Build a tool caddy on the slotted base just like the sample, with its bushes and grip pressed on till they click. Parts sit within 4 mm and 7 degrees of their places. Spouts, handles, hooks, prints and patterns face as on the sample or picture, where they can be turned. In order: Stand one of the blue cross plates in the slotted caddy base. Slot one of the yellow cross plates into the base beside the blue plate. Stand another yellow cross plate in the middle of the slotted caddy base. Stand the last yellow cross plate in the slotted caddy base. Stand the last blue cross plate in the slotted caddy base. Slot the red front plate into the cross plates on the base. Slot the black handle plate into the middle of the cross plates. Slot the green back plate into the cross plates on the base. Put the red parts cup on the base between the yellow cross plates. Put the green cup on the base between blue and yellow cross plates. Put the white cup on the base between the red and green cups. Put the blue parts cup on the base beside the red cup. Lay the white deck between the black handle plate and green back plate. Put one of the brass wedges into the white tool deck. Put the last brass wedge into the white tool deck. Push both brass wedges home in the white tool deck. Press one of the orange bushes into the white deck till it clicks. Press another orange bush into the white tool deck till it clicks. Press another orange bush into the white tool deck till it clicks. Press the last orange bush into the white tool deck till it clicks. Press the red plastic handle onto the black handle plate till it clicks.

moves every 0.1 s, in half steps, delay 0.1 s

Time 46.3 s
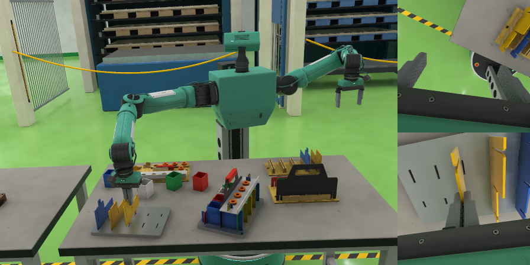C520 R425680550501600499401501514003e421606642 L682629674500600500403500477110e709580763

hold
hold
R504496502
hold
R504496502
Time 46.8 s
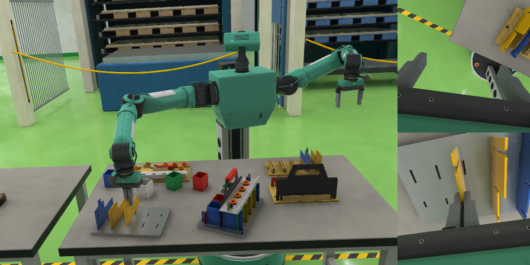C520 R425679550501600499401501514003e421606642 L682629674500600500403500477110e709580763

hold
hold
hold
R494502501500502502500
R488508499498502504500
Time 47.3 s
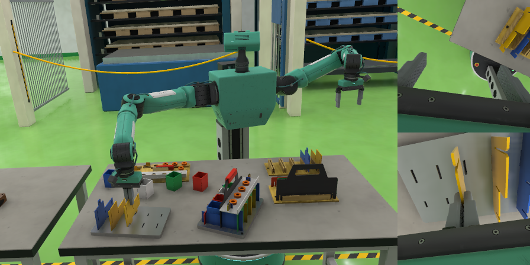C520 R426679550501600499401501515003e421606642 L682629674500600500403500477110e709580763

R492512499
R498514502
R500514504
R500512502
